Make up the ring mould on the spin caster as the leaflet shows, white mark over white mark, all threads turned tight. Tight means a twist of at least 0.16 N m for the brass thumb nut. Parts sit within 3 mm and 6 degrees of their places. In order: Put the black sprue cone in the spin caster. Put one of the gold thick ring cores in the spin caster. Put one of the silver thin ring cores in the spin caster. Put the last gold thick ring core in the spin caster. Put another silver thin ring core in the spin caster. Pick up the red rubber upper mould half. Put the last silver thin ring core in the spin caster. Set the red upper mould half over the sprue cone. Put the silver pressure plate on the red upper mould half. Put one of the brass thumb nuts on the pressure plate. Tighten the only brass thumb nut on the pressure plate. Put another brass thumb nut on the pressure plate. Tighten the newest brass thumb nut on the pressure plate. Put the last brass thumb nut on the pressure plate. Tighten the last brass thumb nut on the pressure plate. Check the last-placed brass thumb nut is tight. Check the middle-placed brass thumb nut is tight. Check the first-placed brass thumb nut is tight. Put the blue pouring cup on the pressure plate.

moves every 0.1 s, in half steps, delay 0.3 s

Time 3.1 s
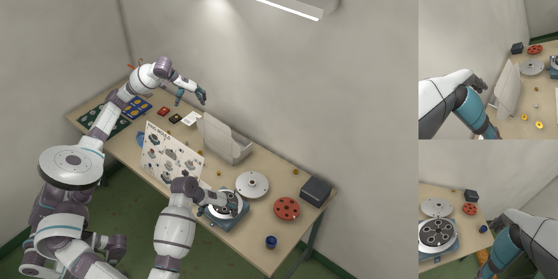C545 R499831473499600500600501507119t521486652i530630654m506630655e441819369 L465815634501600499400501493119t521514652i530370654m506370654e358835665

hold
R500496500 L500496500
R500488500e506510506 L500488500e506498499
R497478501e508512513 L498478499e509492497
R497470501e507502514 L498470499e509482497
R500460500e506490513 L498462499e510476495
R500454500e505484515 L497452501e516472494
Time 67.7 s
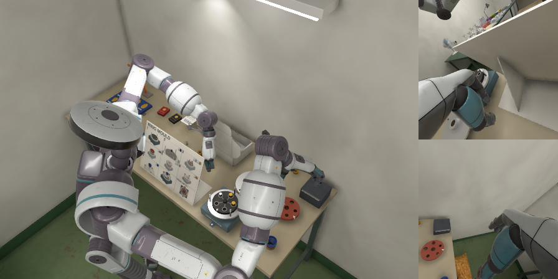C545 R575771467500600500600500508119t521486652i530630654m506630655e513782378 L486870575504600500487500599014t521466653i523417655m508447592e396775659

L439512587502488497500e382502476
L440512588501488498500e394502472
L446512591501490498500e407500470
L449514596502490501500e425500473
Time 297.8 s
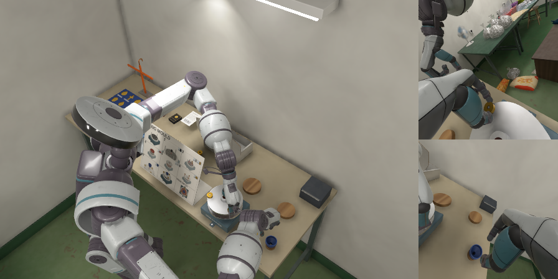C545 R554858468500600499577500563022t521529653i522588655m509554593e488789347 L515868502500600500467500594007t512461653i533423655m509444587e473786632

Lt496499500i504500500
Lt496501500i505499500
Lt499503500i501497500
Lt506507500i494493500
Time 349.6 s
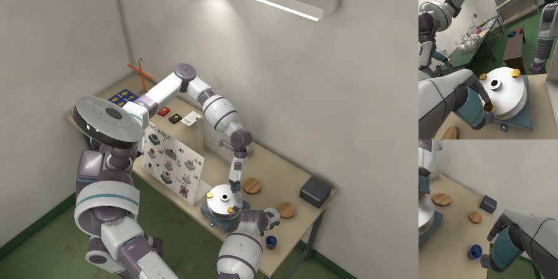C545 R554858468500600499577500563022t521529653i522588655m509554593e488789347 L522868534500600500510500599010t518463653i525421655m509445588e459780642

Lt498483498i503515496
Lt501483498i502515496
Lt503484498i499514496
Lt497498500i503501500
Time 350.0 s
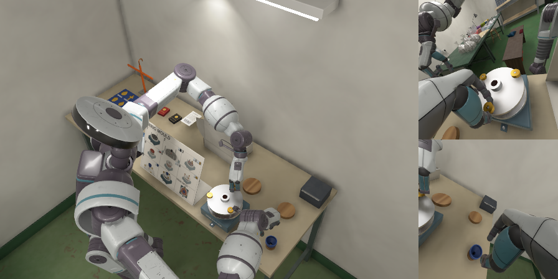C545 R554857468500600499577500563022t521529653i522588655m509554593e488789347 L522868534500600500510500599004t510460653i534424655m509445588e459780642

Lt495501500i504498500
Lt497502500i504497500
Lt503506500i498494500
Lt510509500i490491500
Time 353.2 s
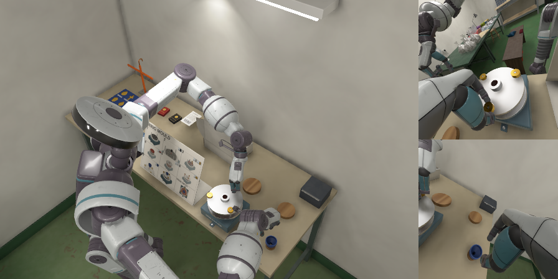C545 R554858468500600499577500563022t521529653i522588655m509554593e488789347 L522868534500600500510500599012t521464653i523419655m509445588e459780642

Lt496484497i505515496
Lt496483497i505515496
Lt497482497i504516496
Lt499482498i502516496
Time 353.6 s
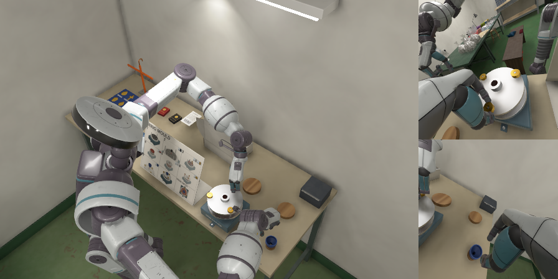C545 R554858468500600499577500563022t521529653i522588655m509554593e488789347 L521868534500600500510500599010t517464653i528420655m509445588e459780642

Lt502483498i501516496
Lt504484498
Lt497499500i503500500
Lt496502500i504497500
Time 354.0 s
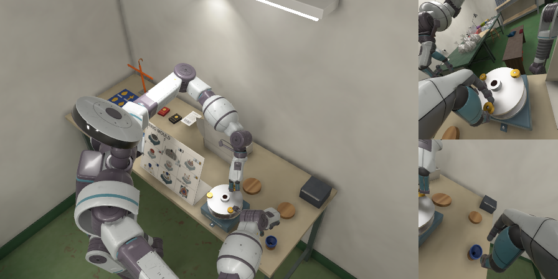C545 R554857468500600499577500563022t521529653i522588655m509554593e488789347 L521868534500600500510500599001t506458653i536426655m509445588e459780642

Lt498503500i503496500
Lt504507500i497493500
Lt512510500i489491500
Lt516509500i484492500
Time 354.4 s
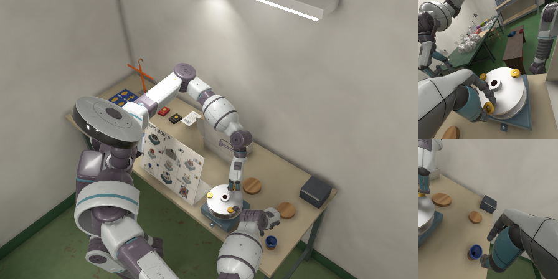C545 R554858468500600499577500563022t521529653i522588655m509554593e488789347 L522868534500600500510500599000t502457653i541427655m509445588e459780642

Lt513505500i487496500
Lt508497499i493504499
Lt504489498i499511498
Lt502485497i501514497
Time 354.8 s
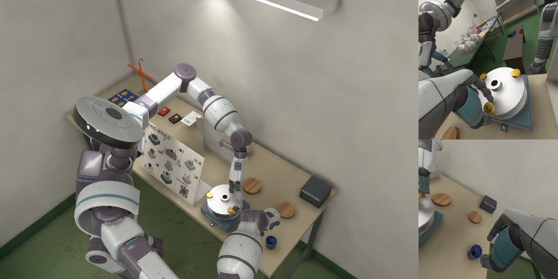C545 R554858468500600499577500563022t521529653i522588655m509554593e488789347 L522868534500600500510500599015t516467653i528417655m509445588e459780642

Lt499487497i502513497
Lt498487497i503513497
Lt497487497i504513497
Lt497486497i505514496
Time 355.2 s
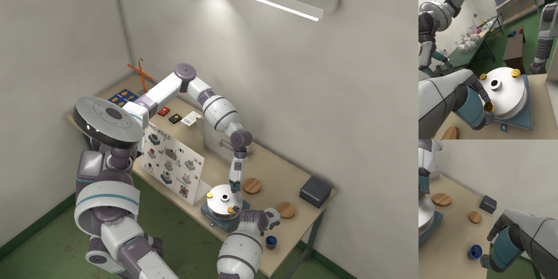C545 R554858468500600499577500563022t521529653i522588655m509554593e488789347 L522868534500600500510500599010t521463653i524420654m509445588e459780642

Lt497485497i505514496
Lt497484498i504515497
Lt498483498i503515497
Lt500483498i502515496
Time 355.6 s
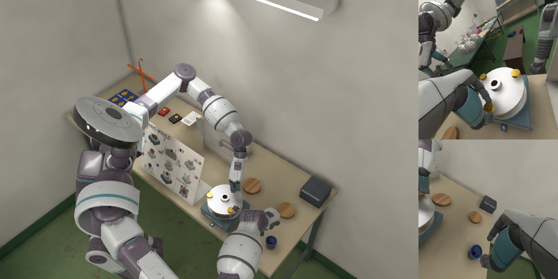C545 R554858468500600499577500563022t521529653i522588655m509554593e488789347 L522868534500600500510500599008t515462653i529422655m509445588e459780642

Lt502483498i500515496
Lt497497500i503502500
Lt496500500i504498500
Lt497501500i504497500
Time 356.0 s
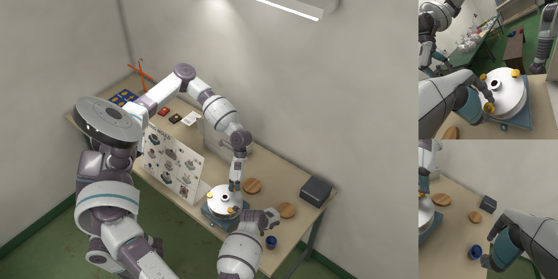C545 R554858468500600499577500563022t521529653i522588655m509554593e488789347 L522868534500600500510500599000t506457653i538428655m509445588e459780642

Lt501504500i499494500
Lt509508500i492491500
Lt515510500i485491500
Lt516508500i486494500
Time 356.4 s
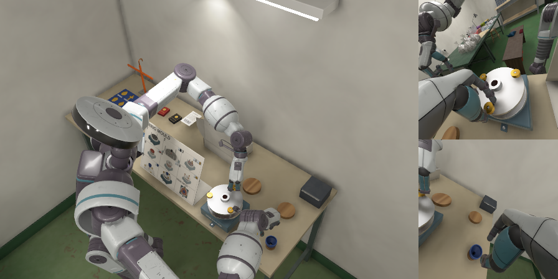C545 R554858468500600499577500563022t521529653i522588655m509554593e488789347 L522868534500600500510500599003t502458653i541425655m509445588e459780642

Lt510501499i491501499
Lt505492498i497509498
Lt502486497i500514497
Lt499486497i501514497
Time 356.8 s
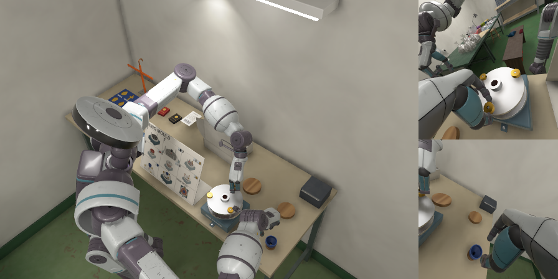C545 R554858468500600499577500563022t521529653i522588655m509554593e488789347 L522868534500600500510500599016t519467654i526416655m509445588e459780642

Li502513497
Lt498487497i504513497
Lt497486498i505513497
Lt496485497i505514496
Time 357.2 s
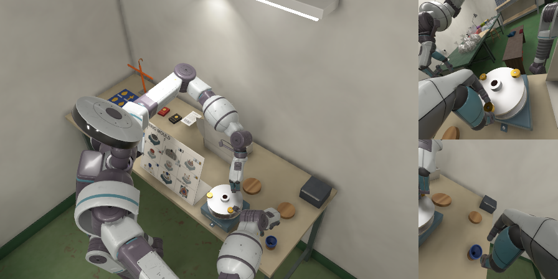C545 R554858468500600499577500563022t521529653i522588655m509554593e488789347 L521868534500600500510500599010t520464653i523421654m509445588e459780642

Lt497483497i505515496
Lt497482497i504516496
Lt499482498i503516497
Lt501482498i500515496
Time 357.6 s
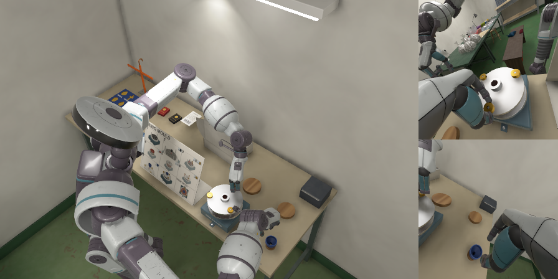C545 R554858468500600499577500563022t521529653i522588655m509554593e488789347 L522868534500600500510500599009t514463653i530422655m509445588e459780642

Lt497495500i503503500
Lt496498500i503499500
Lt496500500i504498500
Lt499502499i501496499
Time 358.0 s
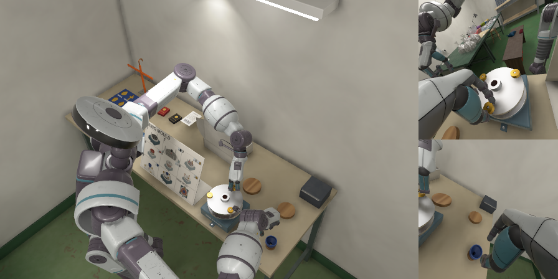C545 R554857468500600499577500563022t521529653i522588655m509554593e488789347 L521868534500600500510500599000t505457653i538428655m509445588e459780642

Lt506506500i495493500
Lt513509500i488491500
Lt517509500i485492500
Lt513504499i489497500
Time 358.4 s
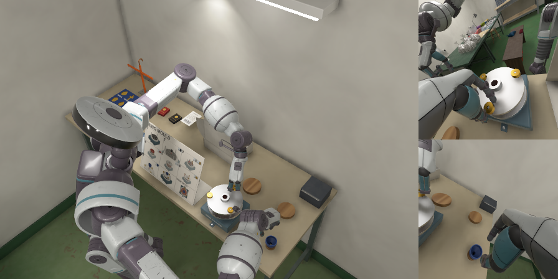C545 R554858468500600499577500563022t521529653i522588655m509554593e488789346 L522868534500600500510500599003t502458653i541425654m509445588e459780642

Lt507496498i495505499
Lt503488498i499512498
Lt502485497i501514497
Lt499486497i502514497
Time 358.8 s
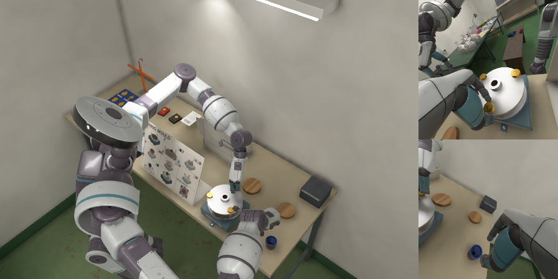C545 R554857468500600499577500563022t521529653i522588655m509554593e488789347 L522868534500600500510500599015t520467653i525417655m509445588e459780642

Lt498486497i503514497
Lt497486497i504514496
Lt496485497i505515496
Lt496484497i505515496
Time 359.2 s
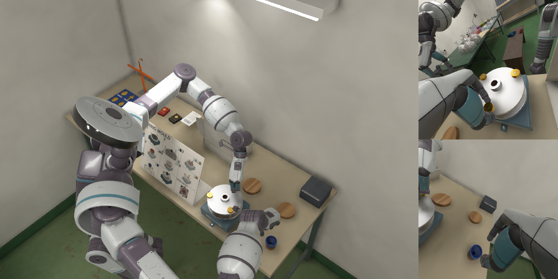C545 R554857468500600499577500563022t521529653i522588655m509554593e488789347 L521868534500600500510500599011t520464653i525420655m509445588e459780642

Lt497483497i504516496
Lt499482498i502516496
Lt501483498i501515496
Lt503484498i499514496
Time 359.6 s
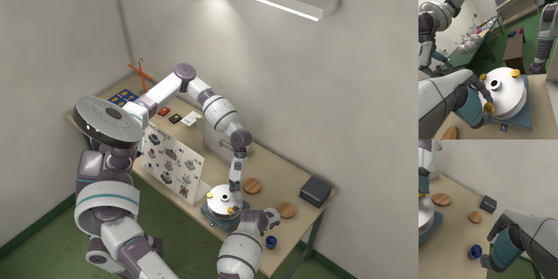C545 R554858468500600499577500563022t521529653i522588655m509554593e488789347 L521868534500600500510500599006t510461653i533424655m509445588e459780642

Lt497498500i503501500
Lt496501500i505498500
Lt497502500i504497500
L501502498t502506500i498494500
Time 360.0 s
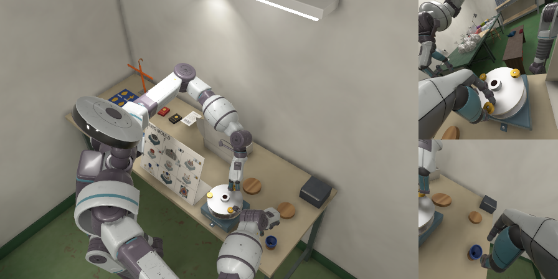C545 R554857468500600499577500563022t521529653i522588655m509554593e488789347 L521868534500600500510500599000t504456653i539428654m509445588e459780642

Lt510509500i490491500
Lt516510500i485491500
Lt515506500i486495500
Lt509499499i492502499
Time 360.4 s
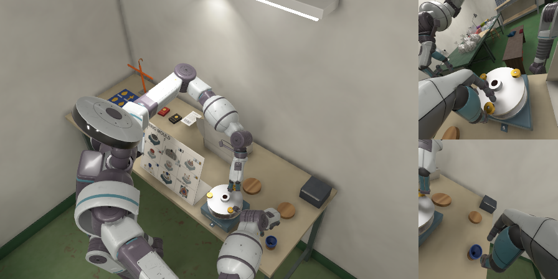C545 R554858468500600499577500563022t521529653i522588655m509554593e488789346 L522868534500600500510500599008t506462653i537421655m509445588e459781642

Lt504490498i497510498
Lt502486498i500514498
Lt499487498i502513498
Lt498487497i503513497
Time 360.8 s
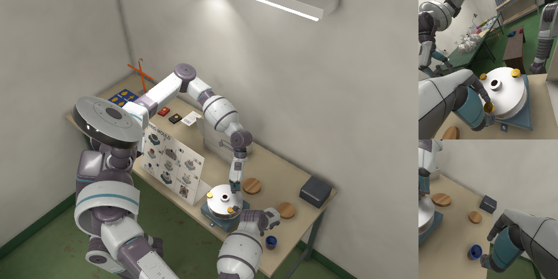C545 R554858468500600499577500563022t521529653i522588655m509554593e488789347 L522868534500600500510500599012t521464653i524420654m509445588e459781642

Lt497487497i504513497
Lt497486497i505513496
Lt497485497i505514496
Lt497484497i504514496
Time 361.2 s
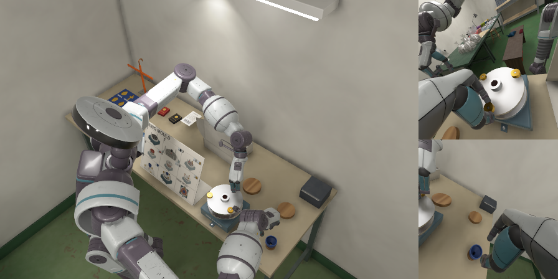C545 R554858468500600499577500563022t521529653i522588655m509554593e488789347 L522868534500600500510500599010t518463653i525421655m509445588e459781642

Lt498483498i503515497
Lt500482498i503515496
Lt502483498i501515496
Lt497496500i504502500
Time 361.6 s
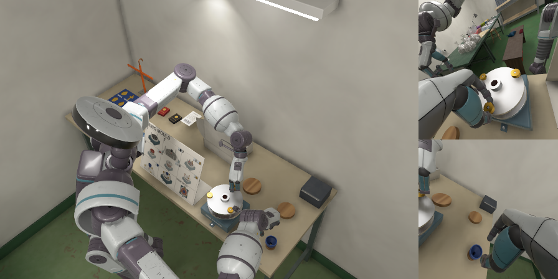C545 R554858468500600499577500563022t521529653i522588655m509554593e488789347 L522868534500600500510500599005t510460653i533424655m509445588e459780642

Lt496500500i504499500
Lt496501500i504498500
Lt500504500i500495500
Lt507508500i493492500
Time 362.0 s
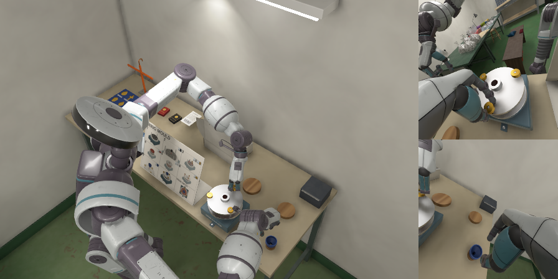C545 R554858468500600499577500563022t521529653i522588655m509554593e488789347 L522868534500600500510500599000t503457653i540428655m509445588e459780642

Lt514510500i486491500
Lt516508500i485493500
Lt512502499i490499499
Lt506493498i496507498
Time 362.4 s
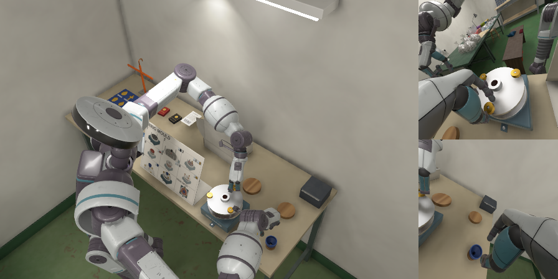C545 R554858468500600499577500563022t521529653i522588655m509554593e488789347 L522868534500600500510500599011t509464654i534419655m509445588e459781642

Lt503487497i500513498
Lt502486497i501513498
Lt499487497i502513497
Lt498487498i503513497
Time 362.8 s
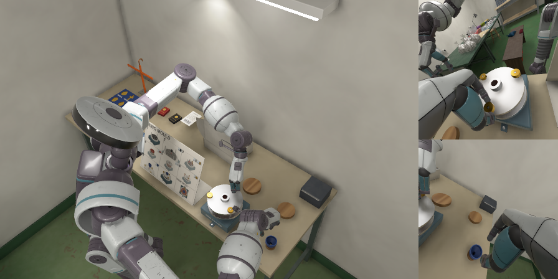C545 R554858468500600499577500563022t521529653i522588655m509554593e488789347 L522868534500600500510500599011t521464653i524420654m509445588e459781642

Lt496486497i504513496
Lt496485497i505514496
Lt496484497i505514496
Lt497482498i504515497
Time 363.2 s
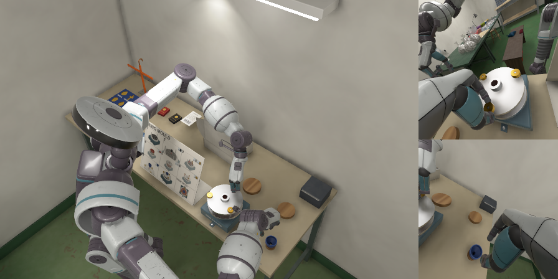C545 R554857468500600499577500563022t521529653i522588655m509554593e488789347 L522868534500600500510500599010t518464653i526421655m509445588e459781642

Lt499482498i503516497
Lt501482498
Li499515496
Lt496498499i504501499
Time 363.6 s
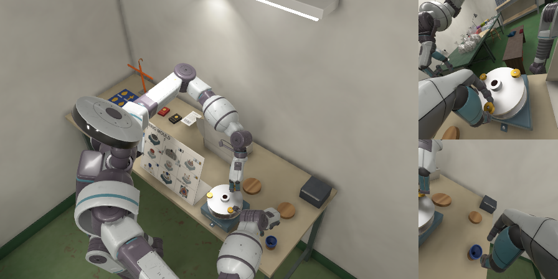C545 R554858468500600499577500563022t521529653i522588655m509554593e488789347 L522868534500600500510500599004t508459654i535425655m509445588e459780642

Lt495500499i505499499
Lt498502500i503496500
Lt505506500i497493500
Lt512509500i489491500
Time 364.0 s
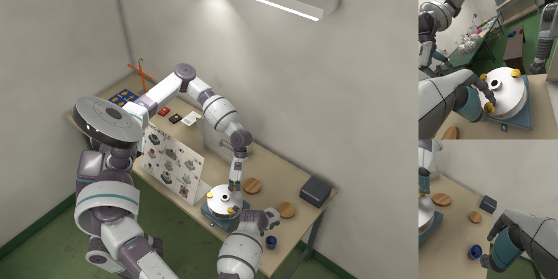C545 R554858468500600499577500563022t521529653i522588655m509554593e488789347 L522868534500600500510500599000t502457653i540428654m509445588e459781642

Lt516509500i484492500
Lt513505500i487496500
Lt508497499i494504499
Lt504489498i499511498
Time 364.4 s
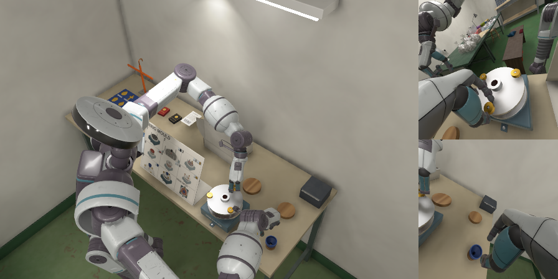C545 R554858468500600499577500563022t521529653i522588655m509554593e488789347 L522868534500600500510500599013t513465653i530418655m509445588e459781642

Lt503485497i501514497
Lt499487497i501513497
Lt498487497i502513497
Lt497486497i504513497
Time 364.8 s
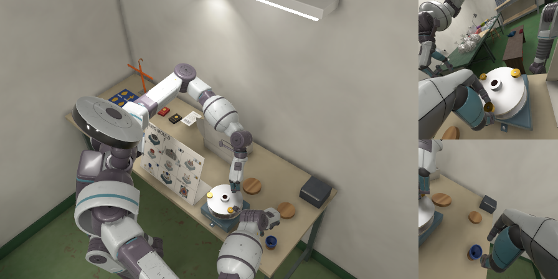C545 R554858468500600499577500563022t521529653i522588655m509554593e488789347 L522868534500600500510500599011t521464653i524420654m509445588e459781642

Lt497485497i506514496
Lt496484497i506514496
Lt497483497i505515496
Lt498482498i503516497
